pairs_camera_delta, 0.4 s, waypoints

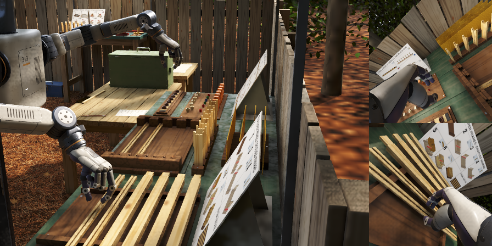R -236 198 1213, -4 100 6, 98 5 -17, 27, tips 15 26 124, 24 68 125, 7 68 125, -10 41 66, -22 39 60. L -62 -253 1975, 0 95 31, -99 -5 16, 29, tips 15 -25 124, 24 -69 125, 6 -69 125, -10 -40 66, -21 -39 60. Base. Camera 603, 0 -95 -30

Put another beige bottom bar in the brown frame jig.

R: position x=-2 y=+2 z=-8 rotation rx=-0.4 ry=-0.3 rz=+0.0 grip=+1 thumb thumb_x=+0 thumb_y=-1 thumb_z=+0 index index_x=+0 index_y=+1 index_z=+0 ring ring_x=+0 ring_y=+0 ring_z=+0 little little_x=+0 little_y=+0 little_z=+0 | L: position x=+0 y=+1 z=+0 rotation rx=+0.2 ry=+0.1 rz=+0.0 thumb thumb_x=+0 thumb_y=+0 thumb_z=+0 index index_x=+0 index_y=+1 index_z=+0 middle middle_x=+0 middle_y=+0 middle_z=+0 ring ring_x=+0 ring_y=+0 ring_z=-1 little little_x=+0 little_y=+0 little_z=+0 | base forward=+0 left=+0 turn_left=+0.0
